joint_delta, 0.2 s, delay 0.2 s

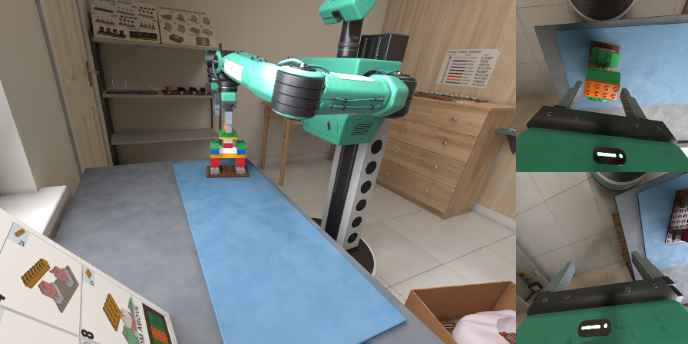R joints 100 67 -90 123 -82 96 -113, 464 -320 192, 0 -1 -100, 18 98 -1, 110. L joints 92 13 -83 101 94 -98 73, 499 -43 186, -1 1 -100, 25 97 1, 74. Torso joints 513. Base. Camera 776 788 401, -40 -82 -40, -91 42 6

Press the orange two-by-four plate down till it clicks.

R500500500501499500500500 L504498503498504497500500 B500500500
